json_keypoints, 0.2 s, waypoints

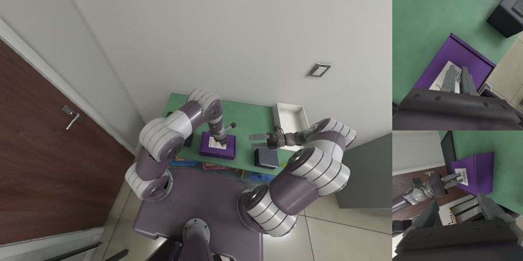R 411 -226 1031, -7 90 -43, 3 -43 -90, 94. L 424 -82 950, 20 -36 -91, -87 -49 0, 16. Base. Camera 10 13 1709, 50 12 -85, 23 -97 0
{"right": {"points": [420.0, -333.5, 1082.4, 409.3, -201.1, 1082.2, 413.2, -250.1, 979.3]}, "left": {"points": [399.2, -38.2, 1058.8, 408.1, -90.4, 949.6, 439.3, -72.8, 949.6]}, "base": [0.0, 0.0, 0.000]}

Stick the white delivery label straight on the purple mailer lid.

{"right": {"points": [418.5, -332.7, 1082.9, 408.6, -200.2, 1082.6, 412.5, -249.3, 979.7]}, "left": {"points": [396.4, -8.5, 1084.2, 394.9, -67.0, 975.2, 447.0, -37.3, 975.1]}, "base": [0.1, -0.4, 0.000]}
